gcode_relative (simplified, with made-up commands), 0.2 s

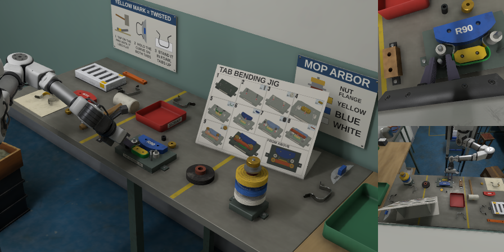R 680 -114 840, 64 -1 -77, 0 -100 1, 22. Base. Camera -287 -1276 1816, 64 57 -52, 68 -74 2

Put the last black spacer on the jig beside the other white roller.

G91 G1 X0.0 Y0.0 Z12.5 A0.1 B0.2 C0.0 S31.7
